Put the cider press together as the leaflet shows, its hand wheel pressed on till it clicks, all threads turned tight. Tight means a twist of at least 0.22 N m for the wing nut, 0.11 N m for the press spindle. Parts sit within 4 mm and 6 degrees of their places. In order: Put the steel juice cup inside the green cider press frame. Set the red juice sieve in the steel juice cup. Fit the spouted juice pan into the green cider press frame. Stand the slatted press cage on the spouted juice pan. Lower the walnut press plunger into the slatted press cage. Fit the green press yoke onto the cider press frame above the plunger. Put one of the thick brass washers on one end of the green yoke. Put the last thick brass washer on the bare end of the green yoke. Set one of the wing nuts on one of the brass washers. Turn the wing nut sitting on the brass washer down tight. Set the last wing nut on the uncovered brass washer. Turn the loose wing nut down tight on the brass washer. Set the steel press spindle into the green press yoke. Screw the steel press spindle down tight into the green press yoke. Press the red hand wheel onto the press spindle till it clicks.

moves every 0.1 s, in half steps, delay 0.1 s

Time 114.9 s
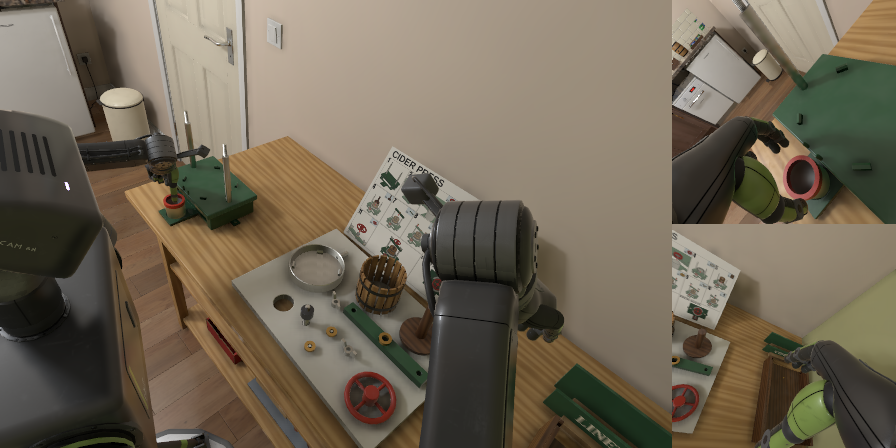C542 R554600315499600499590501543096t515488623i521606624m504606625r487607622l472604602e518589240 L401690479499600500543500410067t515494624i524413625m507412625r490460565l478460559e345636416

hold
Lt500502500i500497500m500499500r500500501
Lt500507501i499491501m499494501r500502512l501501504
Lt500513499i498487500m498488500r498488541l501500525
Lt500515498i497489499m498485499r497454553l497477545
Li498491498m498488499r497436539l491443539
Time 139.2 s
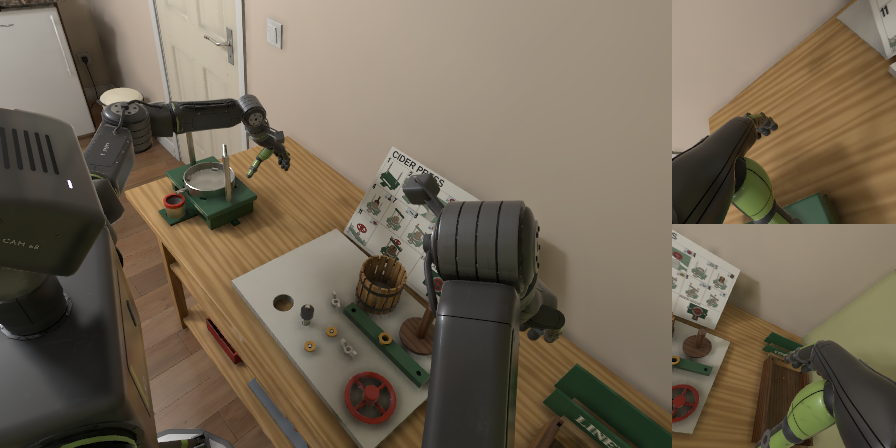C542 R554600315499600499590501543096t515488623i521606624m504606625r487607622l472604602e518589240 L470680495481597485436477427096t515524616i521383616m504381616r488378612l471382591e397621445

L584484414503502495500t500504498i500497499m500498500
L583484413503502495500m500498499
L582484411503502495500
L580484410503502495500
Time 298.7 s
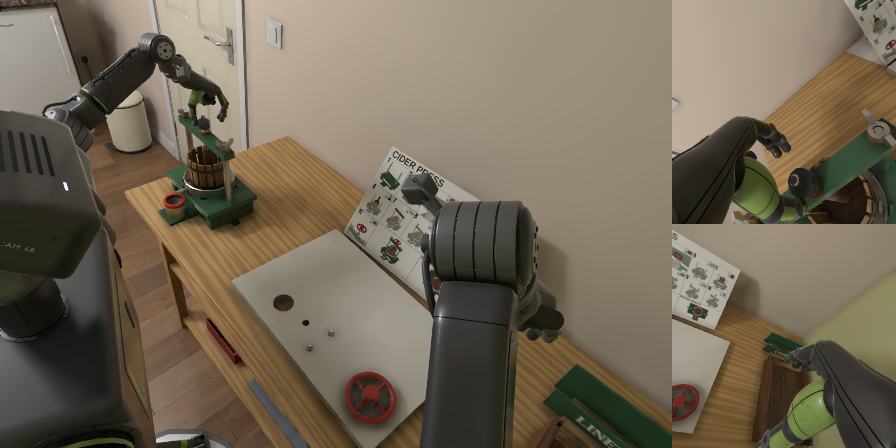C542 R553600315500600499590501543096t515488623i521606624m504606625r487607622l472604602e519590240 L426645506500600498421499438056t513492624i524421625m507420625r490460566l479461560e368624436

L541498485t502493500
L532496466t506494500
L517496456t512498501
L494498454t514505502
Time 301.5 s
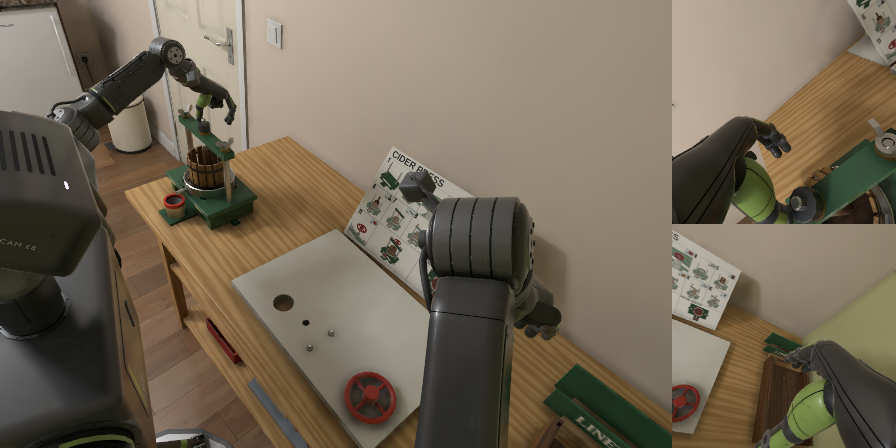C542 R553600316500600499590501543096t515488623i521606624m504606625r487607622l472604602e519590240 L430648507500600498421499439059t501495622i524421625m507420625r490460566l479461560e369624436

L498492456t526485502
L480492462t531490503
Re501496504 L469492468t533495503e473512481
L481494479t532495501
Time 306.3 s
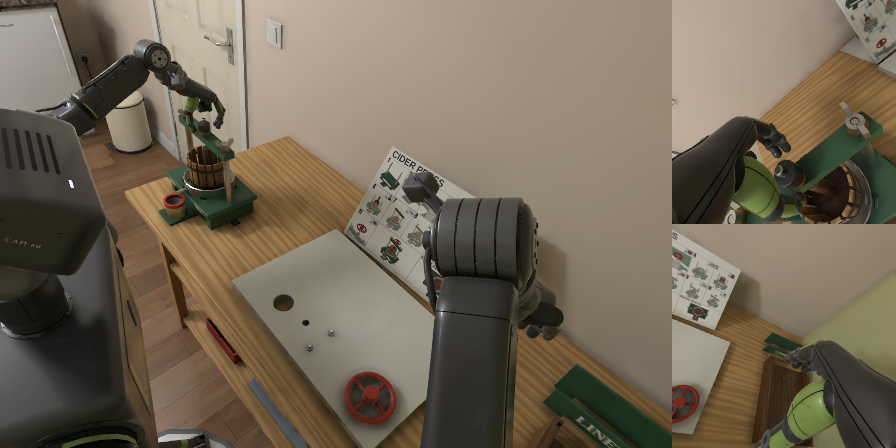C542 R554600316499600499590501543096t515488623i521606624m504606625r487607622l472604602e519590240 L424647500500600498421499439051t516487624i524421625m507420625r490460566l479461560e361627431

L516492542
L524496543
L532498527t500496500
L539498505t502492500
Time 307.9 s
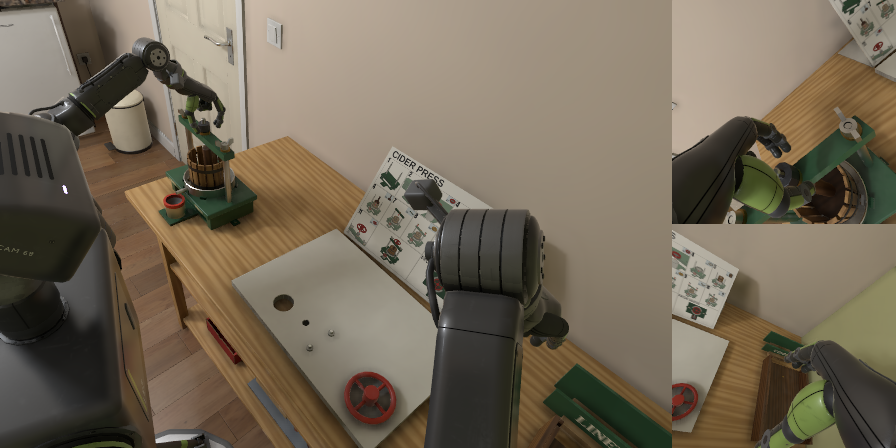C542 R554600313499600500590501543096t515488623i521606624m504606625r487607622l472604602e519590239 L424646498500600499421499439047t532483624i524421625m507420625r490460566l479461560e361626431

Lt489501500
L499496496
L499496499
hold
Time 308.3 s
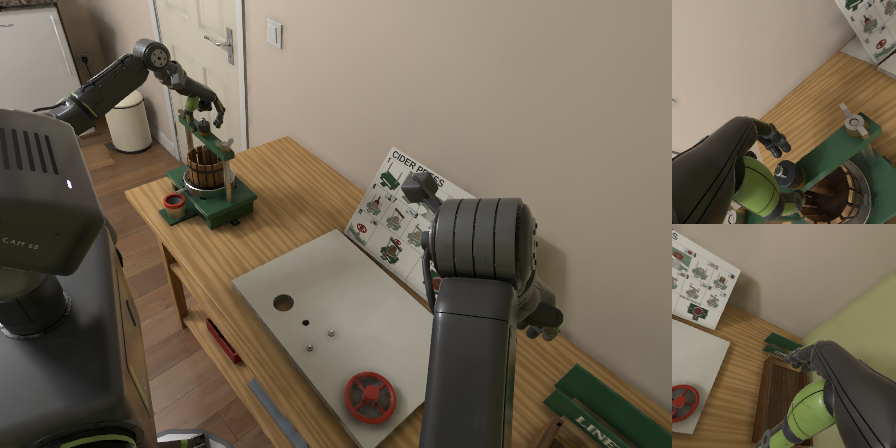C542 R554600316499600499590501543096t515488623i521606624m504606625r487607622l472604602e519590240 L424647499500600498421499439050t516486625i524421625m507420625r490460566l479461560e361626431

hold
hold
L495492494503500500500t500499500i500501500m500501500
L492488491t500492499i500504499m500503499r500500499l500500499
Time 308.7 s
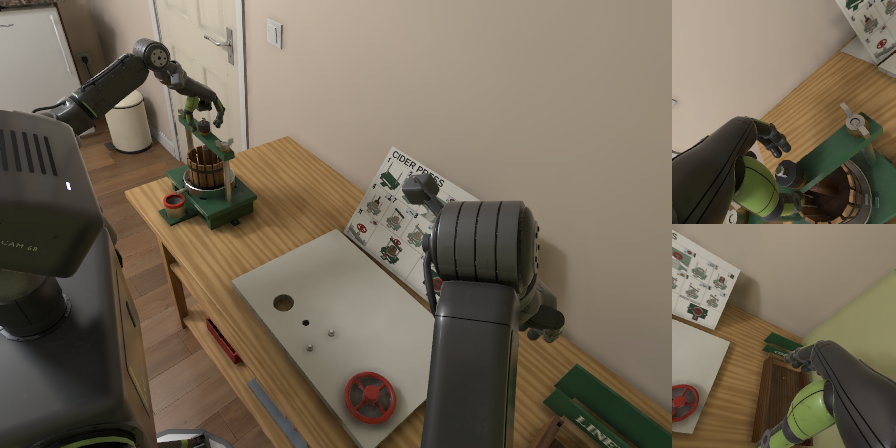C542 R554600315499600499590501543096t515488623i521606624m504606625r487607622l472604602e519590240 L424647500500600498421499439050t515485624i524421625m507420625r490460566l479461560e361626432

L493488493503500500500t500495500i500505500m500505500r500501500l500499500
Lt500496500i500505500m500505500l500500501
Lt500497500i500504500m500504500l500500501
Lt500497500i500505500m500505500
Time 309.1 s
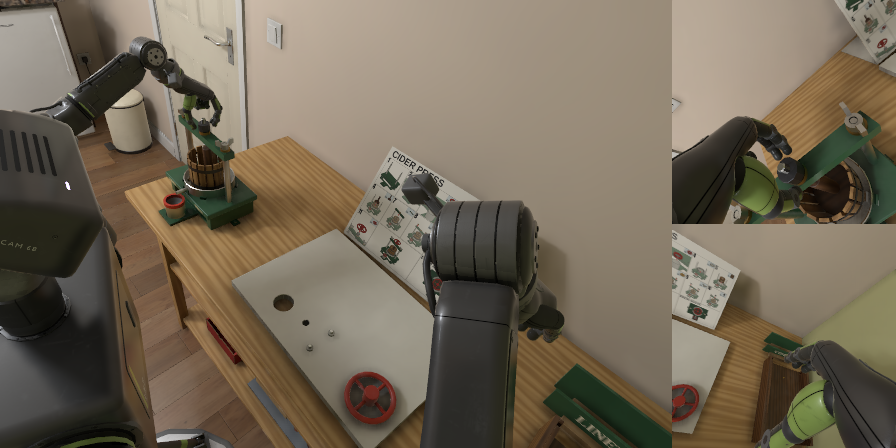C542 R554600315499600499590501543096t515488623i521606624m504606625r487607622l472604602e519590240 L423645499500600500421500439040t515480624i524426625m507425625r490460566l479461560e360626431

Lt500497500i500504500m500504500r500499500
Lt500497500i500504500m500504500
Lt500496500i500504500m500504500
Lt500496500i500504500m500504500
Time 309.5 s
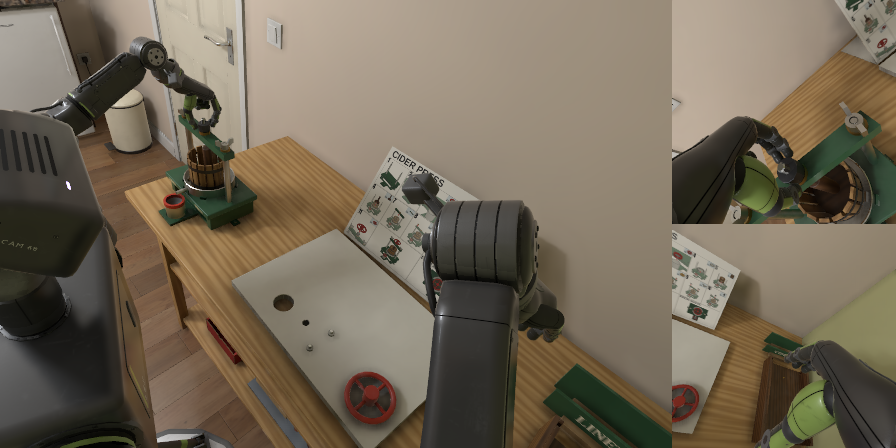C542 R554600315499600499590501543096t515488623i521606624m504606625r487607622l472604602e519590240 L423645499500600500421500439032t515477624i524431625m507430625r490460566l479461560e360626431

Lt500496500i500499500m500504500
Lt500496499i499502499m500502499l500500499
Lt501486496i499508498m499506498r500500497l500500497
Lt502477493i499512497m499510496l501500497
Lr500500497
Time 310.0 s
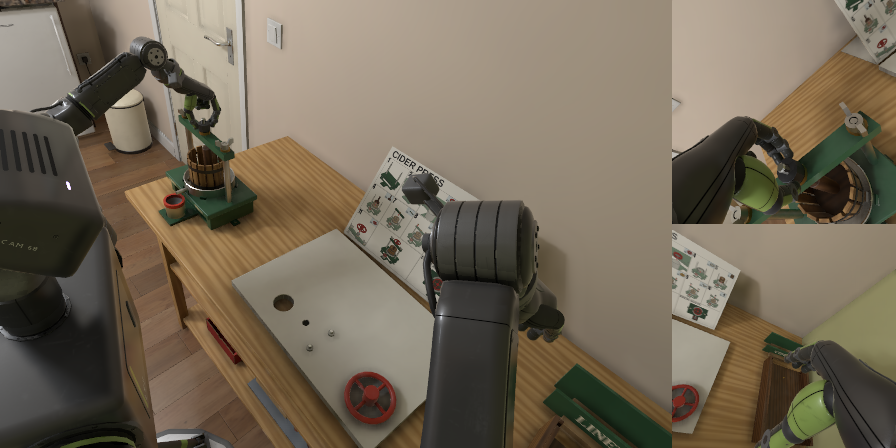C542 R554600315499600499590501543096t515488623i521606624m504606625r487607622l472604602e519590240 L423645499500600500421500439026t515474624i524433625m506433625r490460565l478461559e360626431

Lt502478493i498512497m500511496r500500497l501499497
Lt502477493i498513497
Lr500500497l500500498
Lt502476492i498513496r500500497l500500498
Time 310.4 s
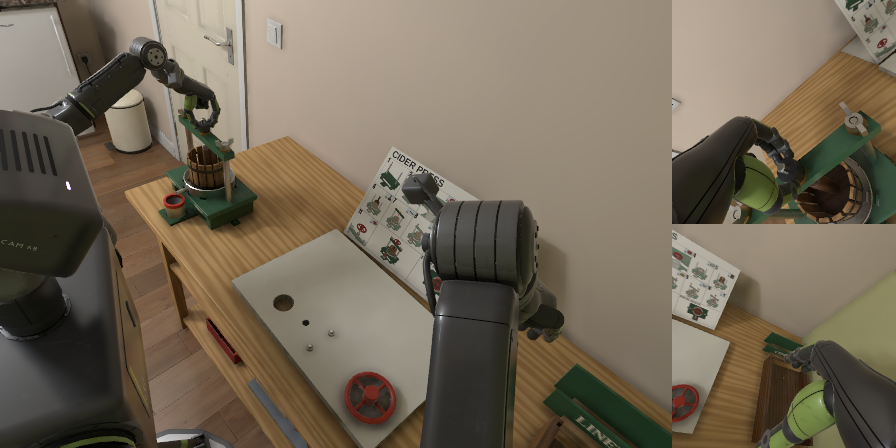C542 R554600315499600499590501543096t515488623i521606624m504606625r487607622l472604602e519590240 L423645499500600500421500439024t515473624i524434625m506434625r490460561l479460555e360626431

Ll500500498
Lt502475492m500511496r500499497l500499498
Lt502475491i498513496l500499498
Lt502474491
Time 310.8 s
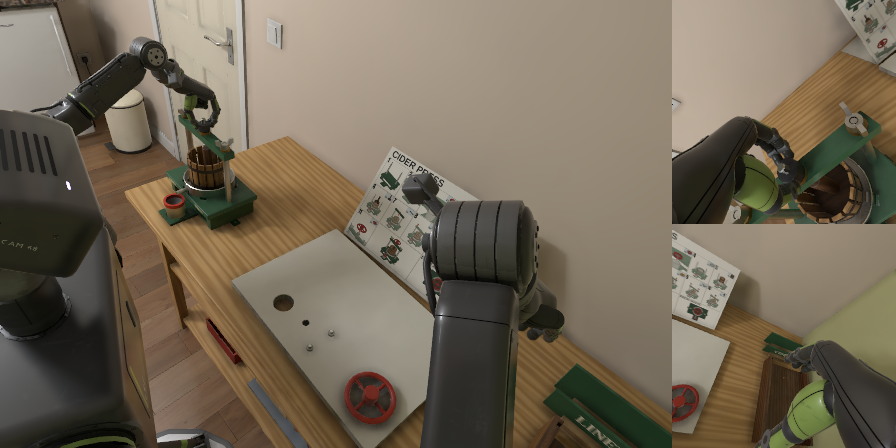C542 R554600315499600499590501543096t515488623i521606624m504606625r487607622l472604602e519590240 L423645499500600500421500439024t515473624i524434625m506434625r490460558l479460553e360626431

L502496493r499499499l500499499
hold
hold
Lt504475491m499512495r500498499
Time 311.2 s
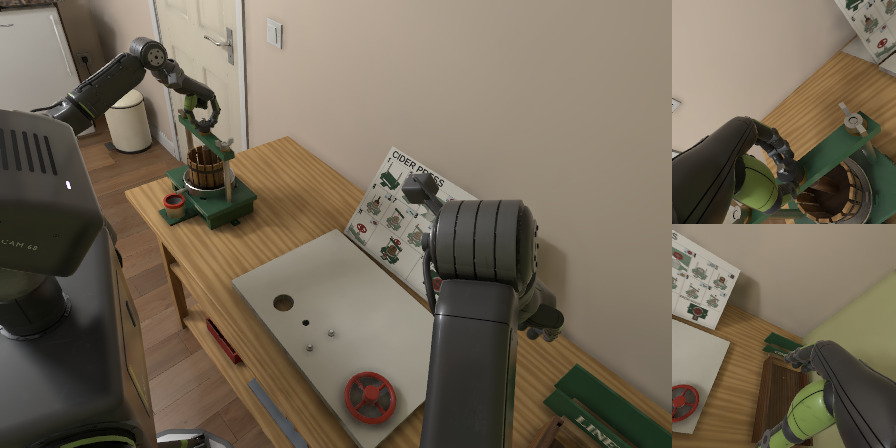C542 R554600315499600499590501543096t515488623i521606624m504606625r487607622l472604602e519590240 L423645499500600500421500439024t514473624i524434625m507434625r490458557l478459551e360626431

hold
L502496496500504500500
L502496496500520500500
L502496496500534500500
L502496496500540500500
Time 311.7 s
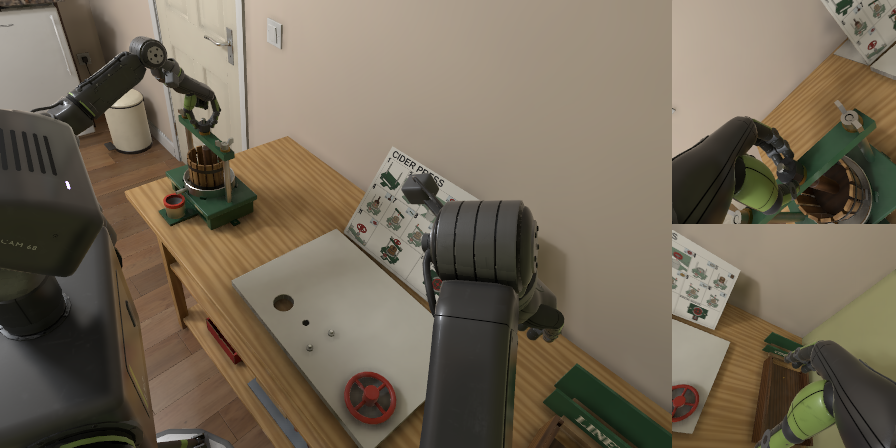C542 R554600315499600499590501543096t515488623i521606624m504606625r487607622l472604602e519590240 L423645499500600500417500444024t514472624i524434625m506434625r490457556l478458551e360626431

L502496496501540499500
L502496496501540499500
L502496496500540500500
L502496496500542500500
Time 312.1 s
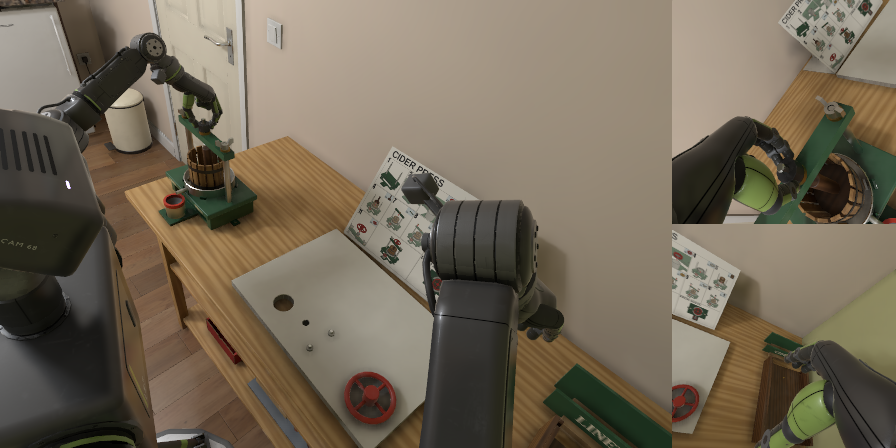C542 R554600315499600499590501543096t515488623i521606624m504606625r487607622l472604602e519590240 L423646499500600500404500473024t514473624i524434625m506434625r490457556l478458551e364625434

L503496495500540500500
L502496496500540500500
L502496496501540499500
L502496496501542499500
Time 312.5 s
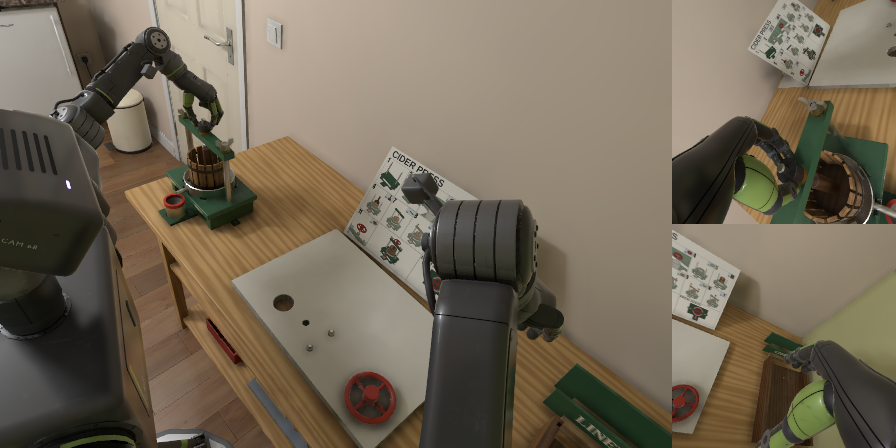C542 R554600315499600499590501543096t515488623i521606624m504606625r487607622l472604602e519590240 L423646499500600500400500502024t515473624i524434625m506435625r490457556l478458551e372623438

L502496496500542500500
L502496496500540500500
L503496495500534500500
L502496493500520500500
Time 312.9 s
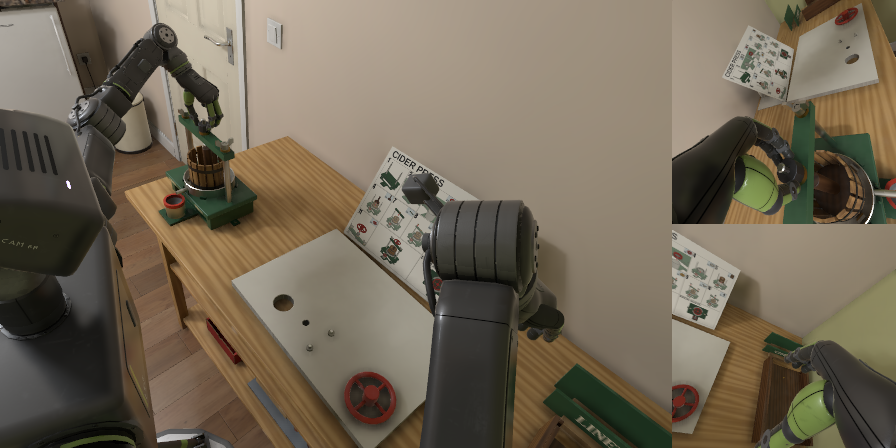C542 R554600315499600499590501543096t515488623i521606624m504606625r487607622l472604602e519590240 L423646499500600500405500531024t515473624i524434625m506435625r490457556l478458551e382621441

L500496494500508500500
L500494494
hold
L499496496
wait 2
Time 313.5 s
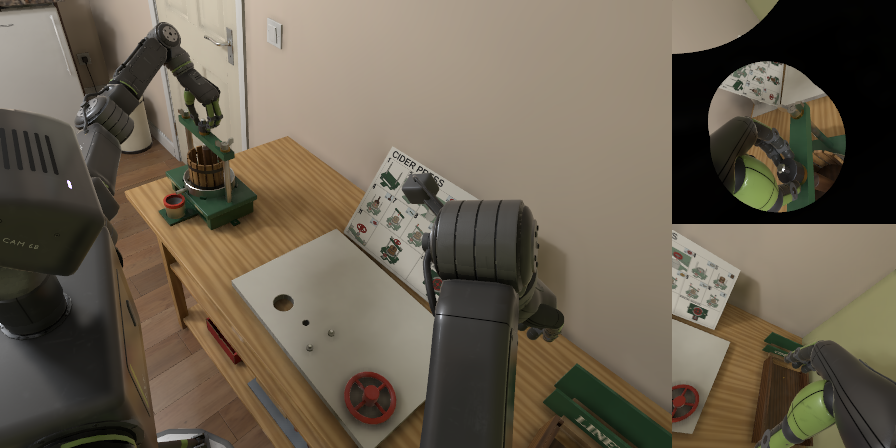C542 R554600315499600499590501543096t515488623i521606624m504606625r487607622l472604602e519590240 L423646499500600499407500537024t515473624i524434625m506435625r490457556l478458551e386619443

hold
Lt502480494i499510497m500508497
Lt501493498i499503499m500503499
Lt500501500i500499500m500499500
Lt500503500i500497500m500497500
Lt500504500i500495500m500495500
Lt500509500i500491500m500489500r500502504l501502502
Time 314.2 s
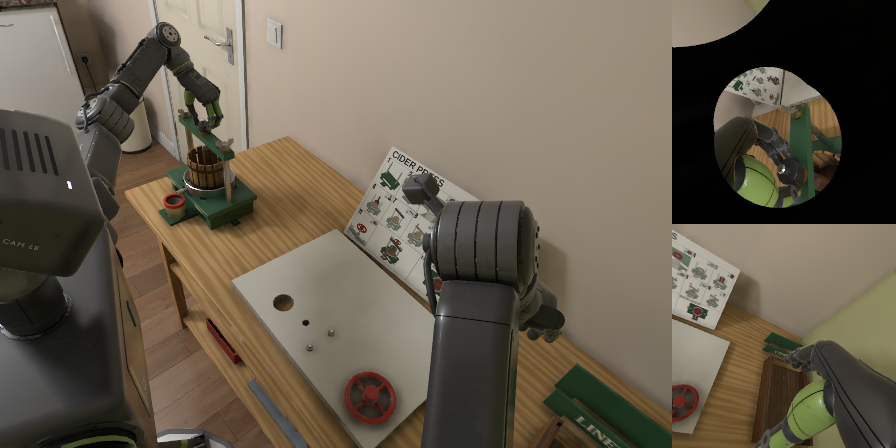C542 R554600315499600499590501543096t515488623i521606624m504606625r487607622l472604602e519590240 L423646499500600499407500537028t515476624i524433625m505433625r490457556l478458551e386619443

Lt500507500m501492500r500501503l501503503
Lt500504500r500502507l500501504
Lr500501504l500501503
Lt500499500r500500504
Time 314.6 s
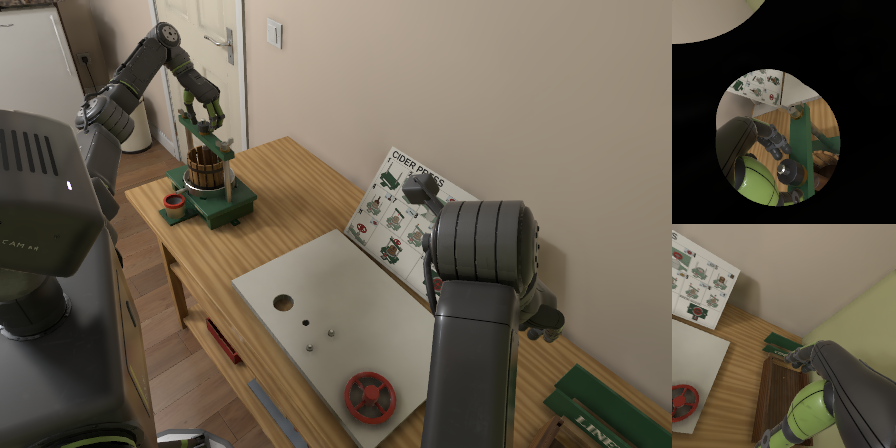C542 R554600315499600499590501543096t515488623i521606624m504606625r487607622l472604602e519590240 L423646499500600499407500537045t515483624i524424625m506424625r490459561l478460555e386619443

Lr500500502l501500502
Lr500500502l501500502
Lr500500502
Ll500500502
Lr500501501
L499498496500498500500r500501501
L499496496500484500500l500500501
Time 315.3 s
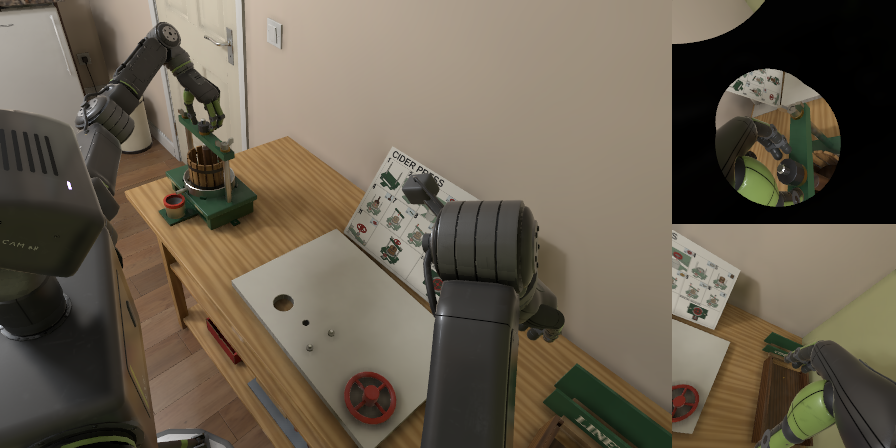C542 R554600315499600499590501543096t515488623i521606624m504606625r487607622l472604602e519590240 L423646499500600499407500536044t515483624i524424625m506424625r490460566l479461559e386619443

L500496497500468500500
L499496496500462500500
L499496496501460499500
L499496496501460499500
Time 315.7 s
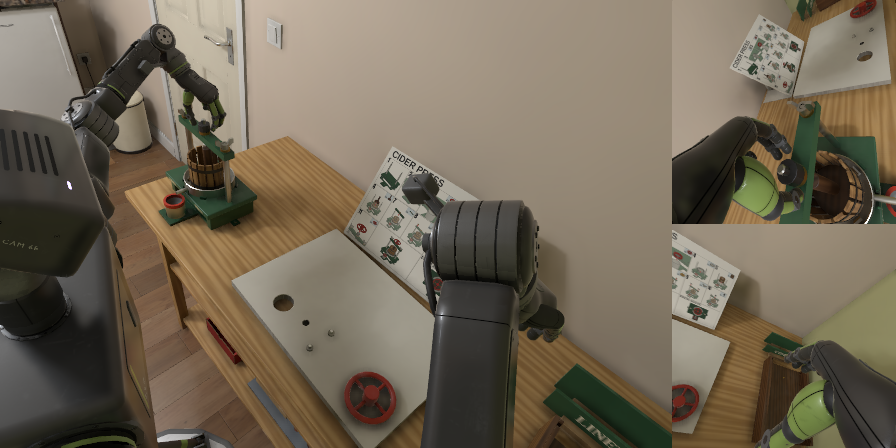C542 R554600315499600499590501543096t515488623i521606624m504606625r487607622l472604602e519590240 L423646499500600499402500518044t515483624i524424625m506424625r490460566l478461560e378622440

L499498496500460500500
L500498497500460500500
L500496497500460500500
L497496497500460500500
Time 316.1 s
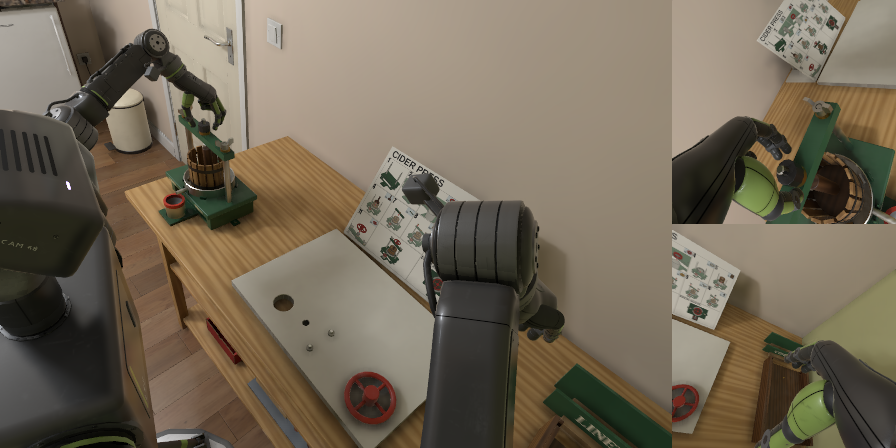C542 R554600315499600499590501543096t515488623i521606624m504606625r487607622l472604602e519590240 L423646499500600500401500485044t515483624i524424625m506424625r490460566l478461560e369624436

L497498497500462500500
L499498496500462500500
L500496497500460500500
L499496499501460499500
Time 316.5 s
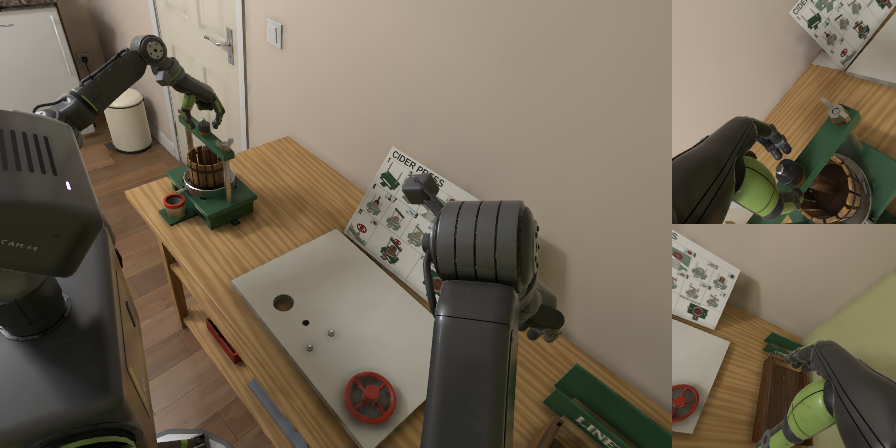C542 R554600315499600499590501543096t515488623i521606624m504606625r487607622l472604602e519590240 L423646498500600500410500457044t515483624i524424625m506424625r490460566l478461560e362624433

L500498497500460500500e484504491
L499498496500460500500
L500496497500462500500
L497496497500462500500
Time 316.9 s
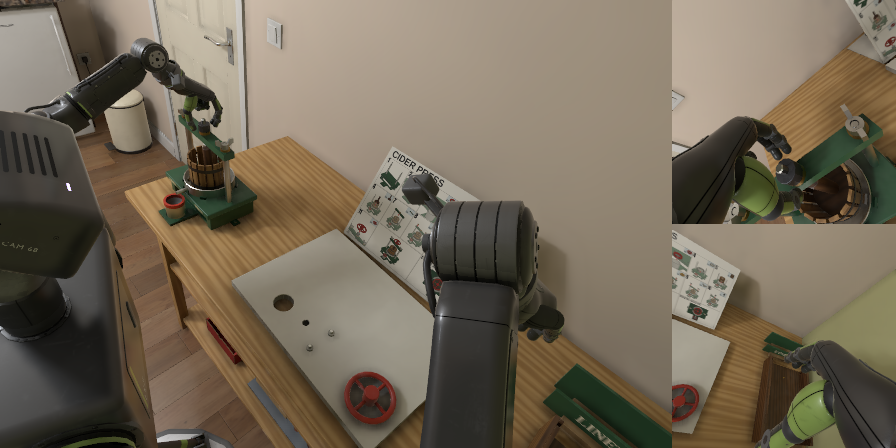C542 R554600315499600499590501543096t515488623i521606624m504606625r487607622l472604602e519590240 L423646498500600500424500435044t515483624i524424625m506424625r490460566l478461560e359625430

L500498497500460500500
L500498497500460500500
L500498497500460500500
L499498499500460500500e505502506
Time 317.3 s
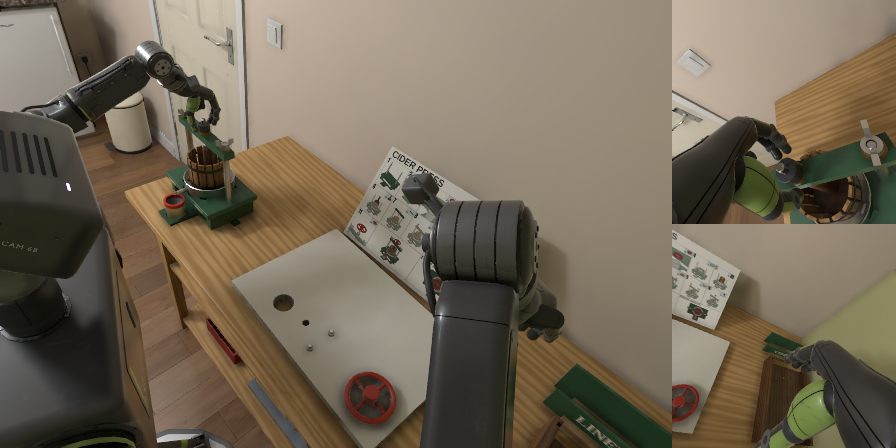C542 R554600315499600499590501543096t515488623i521606624m504606625r487607622l472604602e519590240 L423646498500600500449500414044t515483624i524424625m506424625r490460566l478461560e358624429

L500496497500464500500
L500496497500478500500
hold
L499498496500498500500
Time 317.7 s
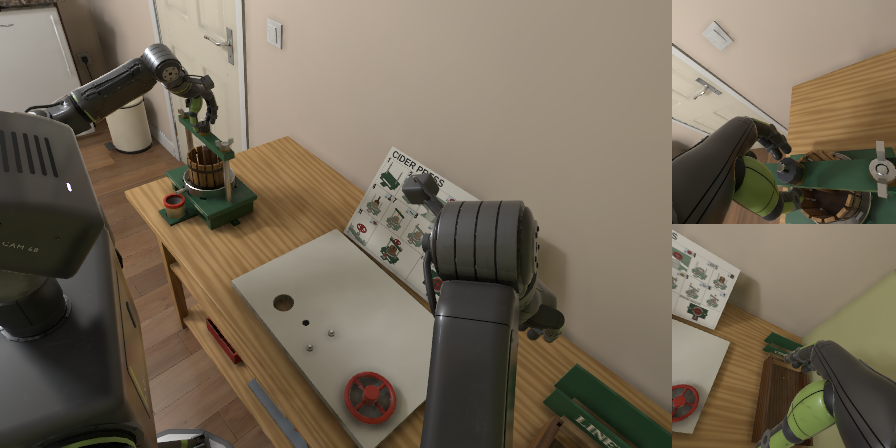C542 R554600315499600499590501543096t515488623i521606624m504606625r487607622l472604602e519590240 L423646499500600500468500405044t515483624i524424625m506424625r490460566l478461560e359624430

Lt500495500i500505500m500504500
hold
L499496499i500505500m500504500
Lt500497500i500505500m500504500
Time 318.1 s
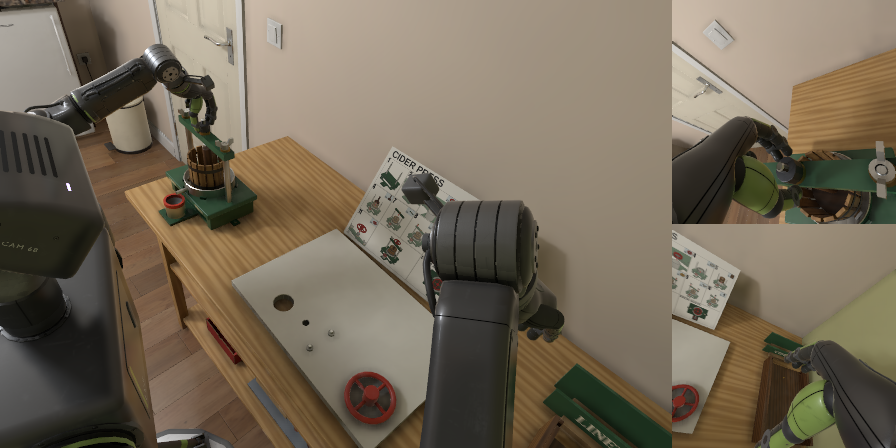C542 R554600315499600499590501543096t515488623i521606624m504606625r487607622l472604602e519590240 L423646498500600500469500405036t515479624i524428625m506427625r490460566l478461560e359624430

Lt500497500i500505500m500504500
Lt500497500i500505500m500504500
Lt500496500i500499500m500504500
Lt500496500i500499500m500499500
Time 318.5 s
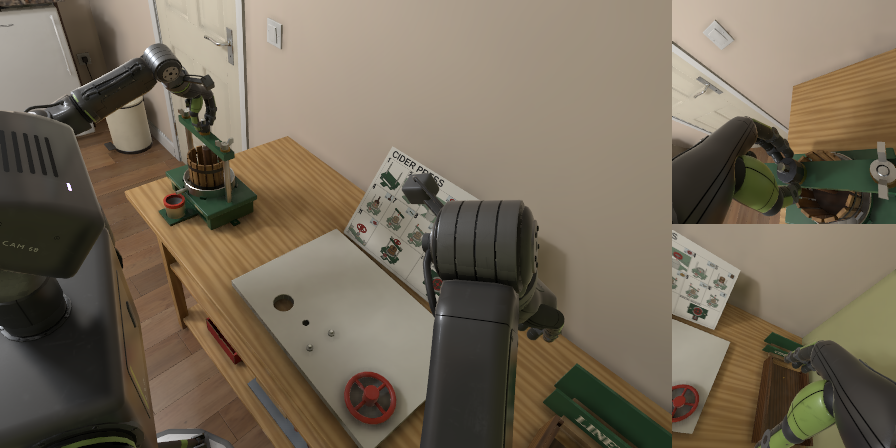C542 R554600315499600499590501543096t515488623i521606624m504606625r487607622l472604602e519590240 L423646499500600500469500405029t515476624i524432626m506431625r490460566l478461560e359624430

Lt500496500m500499500
Lt500492498i499507498m500505498r500500499l501500499
L500498497t501483495i499512497m499512496r500500497l501500497
Lt502480493i498514496m499513495
Lt502484495i499510498m500510497r500500497l501500497
Lr500500497l501500497
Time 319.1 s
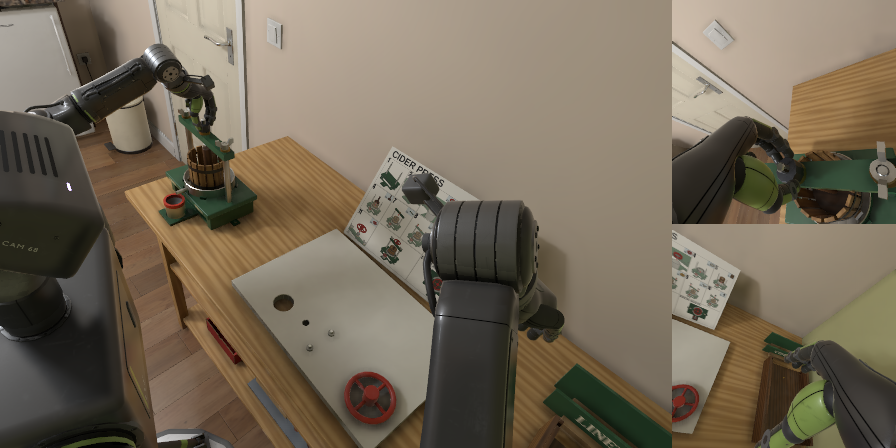C542 R554600315499600499590501543096t515488623i521606624m504606625r487607622l472604602e519590240 L423646499500600500469500405024t515472624i524433625m506433625r490460564l479461557e359624430

Lr500500497
Lt502483495r500500497l500500498
Lt501484495r500500497l500500498
L500496497500504500500t502483495i498510497l500499498
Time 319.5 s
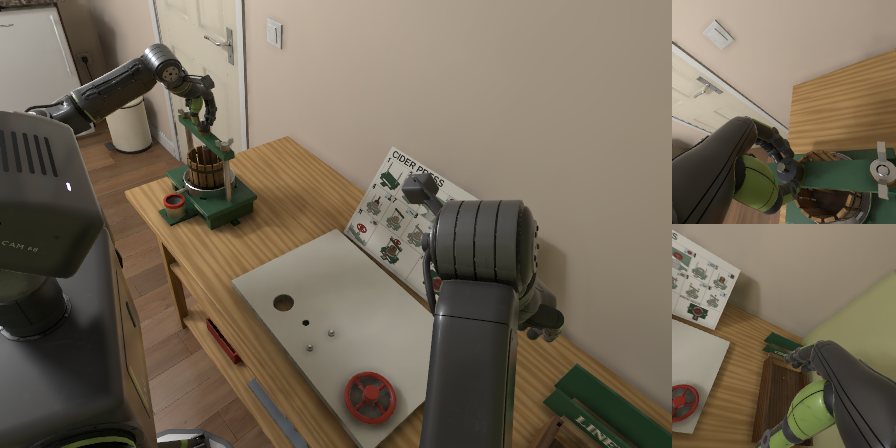C542 R554600315499600499590501543096t515488623i521606624m504606625r487607622l472604602e519590240 L423646499500600500469500405024t515472624i524433625m506433625r490460560l479461554e359624430

L500498497500518500500t502480494i498511497m499511496r500499498
L499498496500532500500t502479493i498512497l500499499
L499498496500538500500t501484495i499509498m500508497r500499499l500499499
L502498496500538500500t500483495i498510497m500509497r499499499
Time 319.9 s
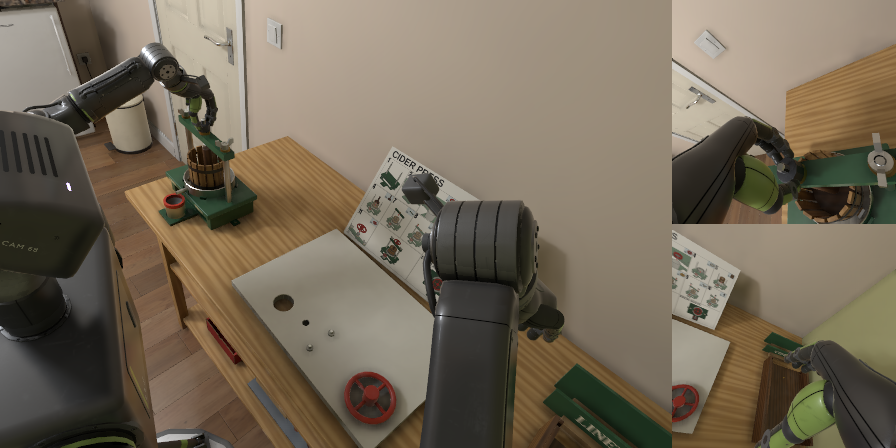C542 R554600315499600499590501543096t515488623i521606624m504606625r487607622l472604602e519590240 L423646499500600500461500408024t516472624i524433625m506433625r490460558l479460552e358624429

L502498496500530500500t500480494i498512497m500510497l500499499
L502498496500520500500t499478492i498513496m500511496r500499499
L502496496500514500500t499477492i498514496m500511496r500499499
L502496496500514500500r500498499
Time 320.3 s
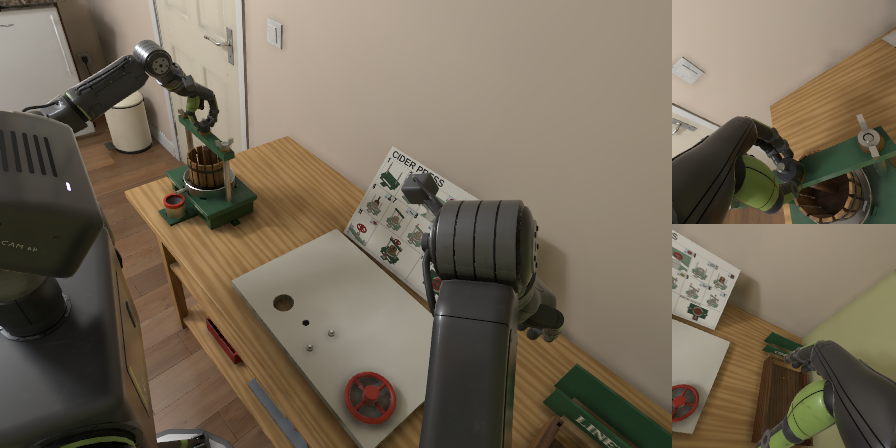C542 R554600315499600499590501543096t515488623i521606624m504606625r487607622l472604602e519590240 L423646499500600500439500421024t518472624i523433625m505434625r490459557l478459551e358624429

L502498496500514500500t498477492
L502498496500514500500
L502496496500514500500
L502496496500514500500
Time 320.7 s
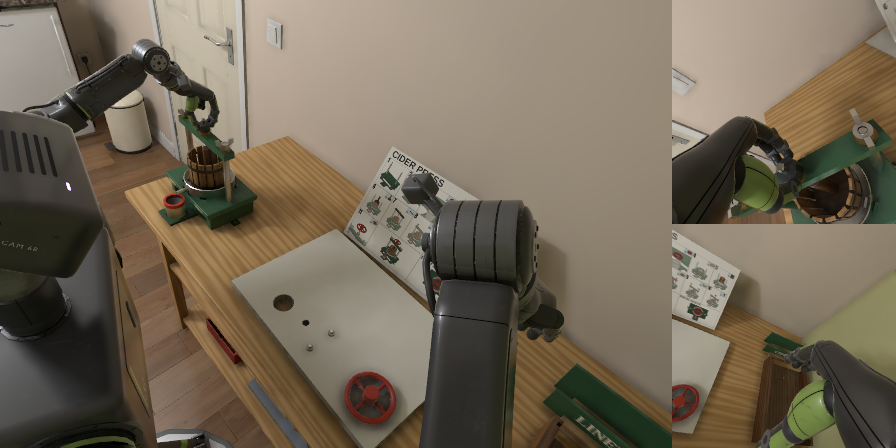C542 R554600315499600499590501543096t515488623i521606624m504606625r487607622l472604602e519590240 L423646499500600500432500427023t518472624i523433625m505434625r490457556l478459551e358624429

L500498497500514500500
L500498497500514500500t496477492i499514496
L502496496500514500500
L502496496500514500500
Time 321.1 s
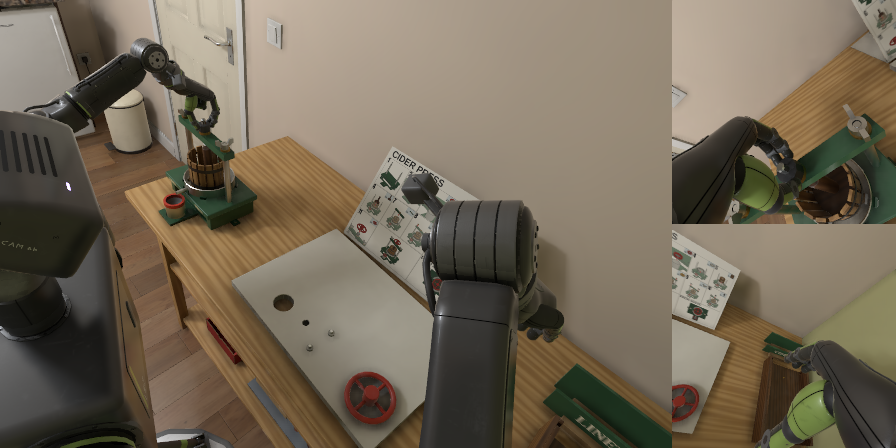C542 R554600315499600499590501543096t515488623i521606624m504606625r487607622l472604602e519590240 L423646499500600500425500434023t518472624i523433625m505434625r490457556l478459551e359624430

L500498497500500500500
hold
Lt495477491i498512496
hold
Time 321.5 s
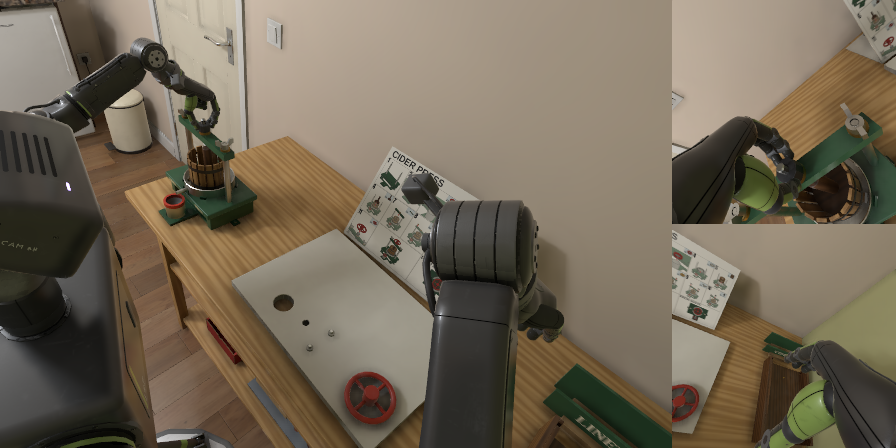C542 R554600315499600499590501543096t515488623i521606624m504606625r487607622l472604602e519590240 L423646499500600500424500436023t517472624i524434625m505434625r490457556l478459551e359624430

hold
Lt496478493
Lt497489497i499506498m501505498
Lt500501500i500499500m500499500
Lt500502500i500498500m500498500
Lt500504500i500496500m500496500
Lt499511500i500489500m500489500r500502502l500501501
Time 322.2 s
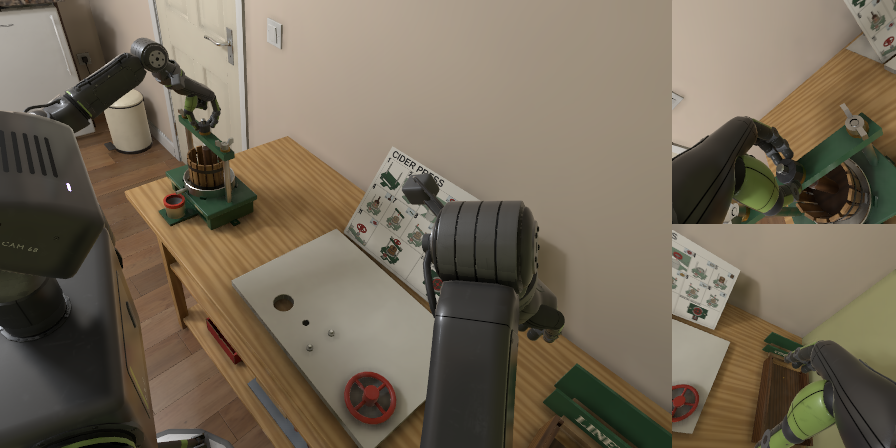C542 R554600315499600499590501543096t515488623i521606624m504606625r487607622l472604602e519590240 L423646499500600500423500436028t517475624i524432625m505432625r490457556l478459551e359624430

Lt499511500m501489500r500501504l500501503
Lt499507500i500494500m501494500r500503504l501502506
Lr500501506
Lr500500504l500500503
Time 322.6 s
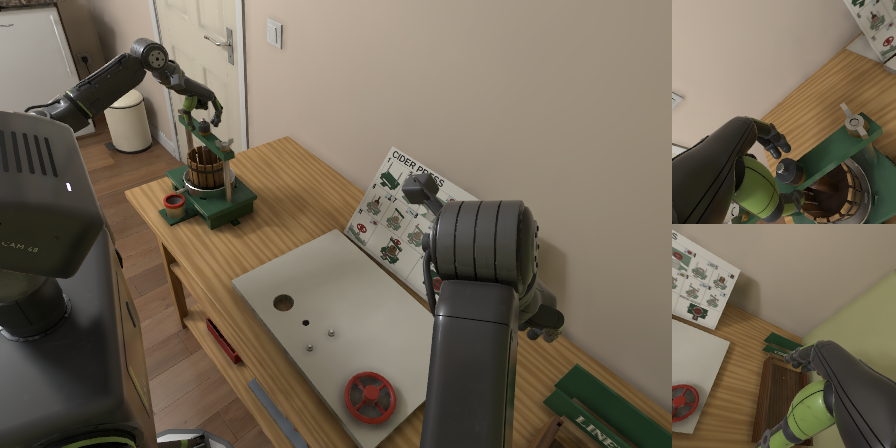C542 R554600315499600499590501543096t515488623i521606624m504606625r487607622l472604602e519590240 L423646499500600500423500436048t516485624i524422625m506421625r490460560l479461555e359624430

Lr500500504l500500503
Ll500500502
Lr500500502
Ll500500501
Lm501500500r500500501
hold
L499476499
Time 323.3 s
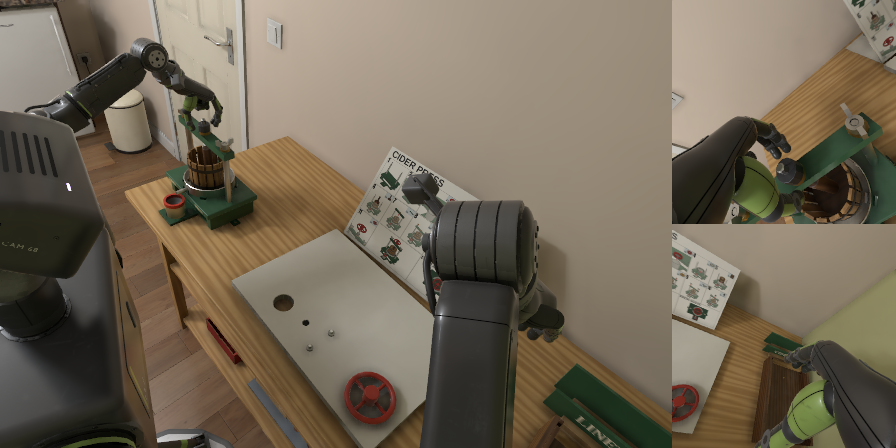C542 R554600315499600499590501543096t515488623i521606624m504606625r487607622l472604602e519590240 L423646499500600500423500436048t516485624i524422625m506422625r490460566l478461559e359624430

L500444497t499499500i500501500m500501500
L511426485500504500500t500496500i500502500
L525424467500510500500t500490499i500505499m500504499r500500498l501500498
L546438443500516500500t500500501i500500501m500500501r499500500l501500500
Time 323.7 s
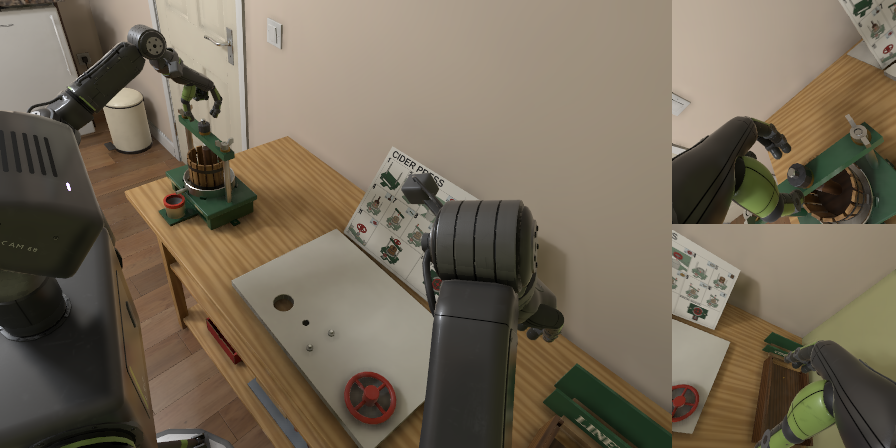C542 R554600315499600499590501543096t515488623i521606624m504606625r487607622l472604602e519590240 L424637498500600500423500436046t515484624i524423625m507422625r490460566l478461559e362624432

L567460419501520501500i500498501m500499501r500500501
L578484401501520501500i500498500r500500501l500500501
L581504396500520500500t500502500
L576518398499518499500
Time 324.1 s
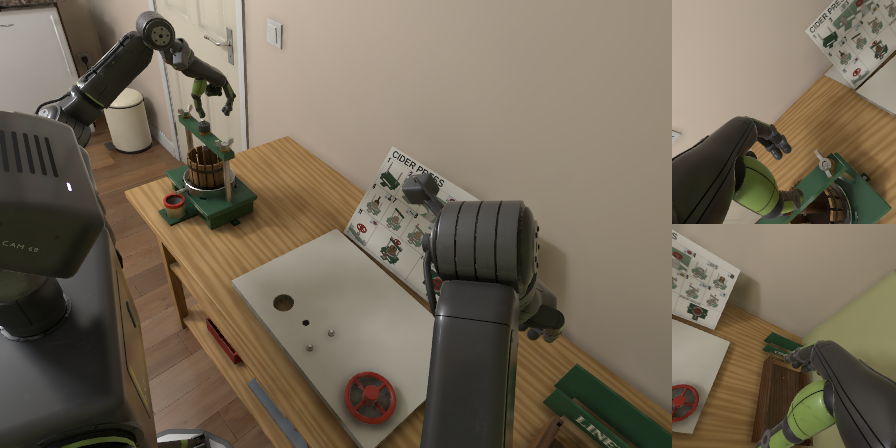C542 R554600315499600499590501543096t515488623i521606624m504606625r487607622l472604602e519590240 L437628482499600501415500447046t515483625i524423626m507423626r490460566l479461559e366623435

L576528398499518499500
L574534400497518500500
L573538398497520500500
L571540399500520500500
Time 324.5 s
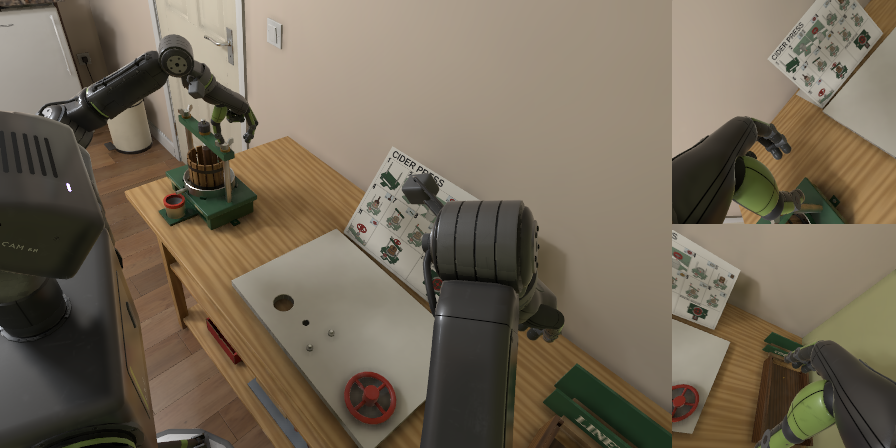C542 R554600315499600499590501543096t515488623i521606624m504606625r487607622l472604602e519590240 L453634461499600500409500459046t515484625i524423625m507423626r490460566l479461559e367623435

L570544398500518500500
L570546398499518499500
L570546401499518499500
L570546401500518500500
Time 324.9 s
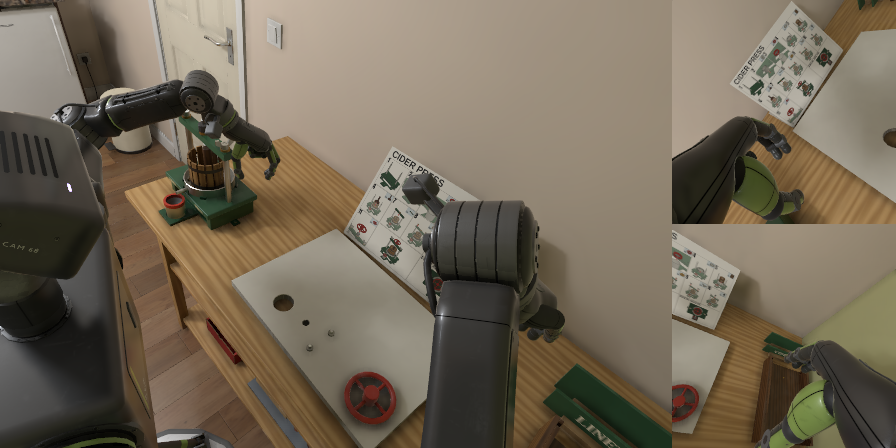C542 R554600315499600499590501543096t515488623i521606624m504606625r487607622l472604602e519590240 L469644439499600500404499473046t515484625i524423625m507423626r490460566l479461559e375623439

Re500500500 L570546401500518500500e575502521
L568546402499518499500
L568544402500518497500
L568548402500518500500
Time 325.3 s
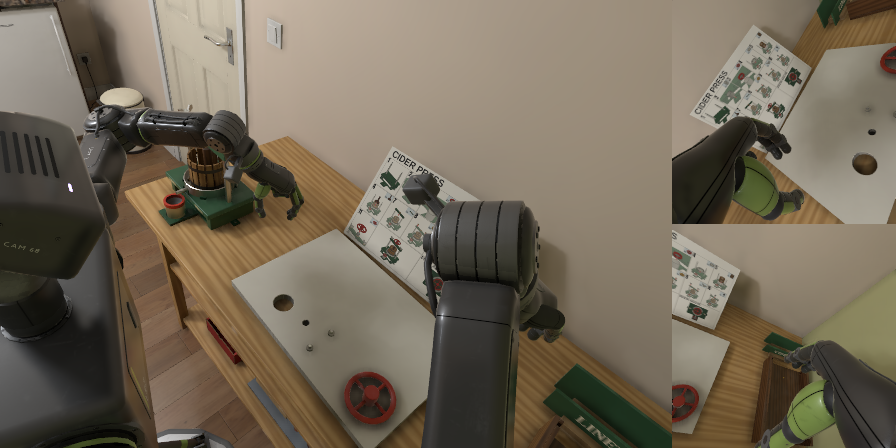C542 R554600315499600499590501543096t515488623i521606624m504606625r487607622l472604602e519590240 L484654418499600500401499486046t515484625i524423625m507423626r490460566l479461559e391624444

L570546404500518500500
L571546405499516499500
L572546404500516497500e616522483
L572546404501516499500
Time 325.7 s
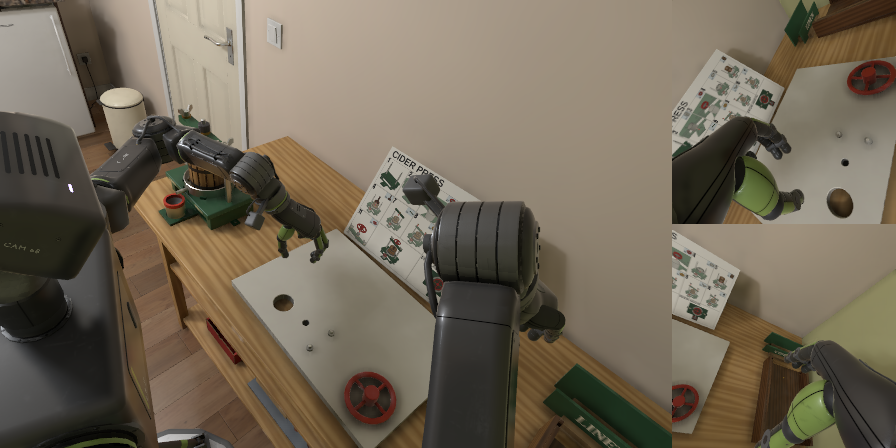C542 R554600315499600499590501543096t515488623i521606624m504606625r487607622l472604602e519590240 L497663400499600500400499498046t515484625i524423625m507423626r490460566l479461559e415628444

L571544405501516499500
L571546405499516499500
L572548407499516499500
L572548407500516497500e593528439
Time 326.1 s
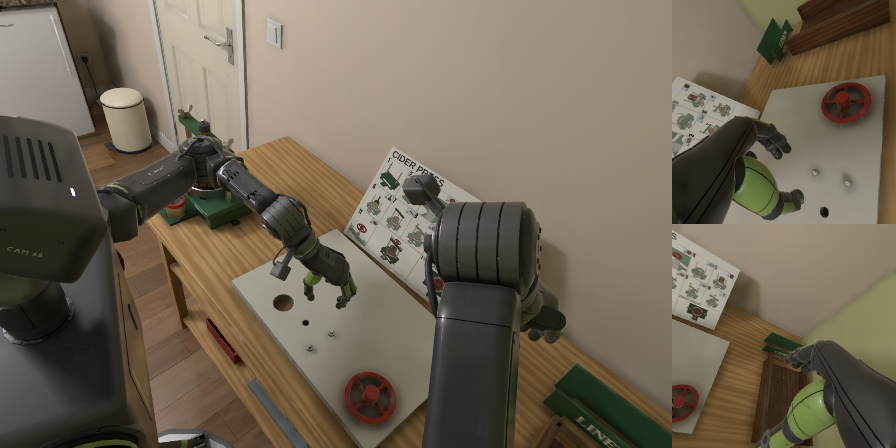C542 R554600315499600500590501543096t515488623i521606624m504606625r487607622l472604602e519590240 L513674379499600500401499510046t515484625i524423625m507423626r490460566l479461559e440634437

L572550407500514497500e588528430
L571550408500514497500e581526426
L569552409499512499500
L561544421499510499500
